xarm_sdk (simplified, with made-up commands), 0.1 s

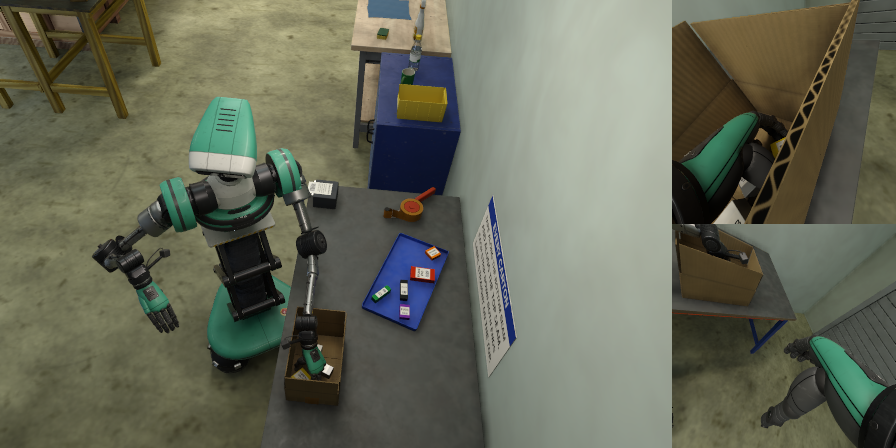R 380 -350 1079, 0 0 -100, 97 26 0, 96, tips 15 -10 123, 21 104 124, 4 104 126, -12 105 122, -28 103 103. L 669 11 823, -3 -36 -93, -96 -25 13, 64, tips 15 -7 124, 24 -86 126, 7 -86 125, -10 -41 63, -22 -40 58. Base. Camera 1302 -220 2457, -58 30 -76, 43 90 3
right.set_servo_cartesian([379.6, -350.0, 1078.9, -179.9, -0.1, 105.2])
right.set_gripper_position(850)
right.move_thumb(15.0, -10.3, 123.3)
right.move_index(21.2, 103.8, 124.4)
right.move_middle(3.9, 104.5, 125.6)
right.move_ring(-12.3, 104.9, 122.1)
right.move_little(-28.1, 103.3, 102.9)
left.set_servo_cartesian([668.8, 10.6, 823.4, 172.0, -19.4, -72.4])
left.set_gripper_position(565)
left.move_thumb(14.8, -7.0, 124.4)
left.move_index(23.8, -85.8, 125.5)
left.move_middle(6.6, -85.9, 124.9)
left.move_ring(-9.7, -40.9, 63.3)
left.move_little(-21.8, -39.9, 57.5)
base.move(0.0, 0.0, 0.0)

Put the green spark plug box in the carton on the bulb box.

right.set_servo_cartesian([379.4, -349.9, 1078.9, -179.9, -0.1, 105.2])
right.set_gripper_position(849)
right.move_thumb(14.9, -10.4, 123.3)
right.move_index(21.3, 104.4, 124.5)
right.move_ring(-12.3, 105.0, 122.0)
right.move_little(-28.1, 103.4, 102.9)
left.set_servo_cartesian([668.5, 11.3, 852.9, 172.0, -19.4, -72.4])
left.set_gripper_position(564)
left.move_thumb(14.7, -6.6, 124.4)
left.move_index(23.8, -86.0, 125.5)
left.move_middle(6.5, -85.6, 124.9)
left.move_ring(-9.7, -40.9, 65.2)
left.move_little(-21.8, -39.9, 59.1)
base.move(0.1, 0.0, 0.0)
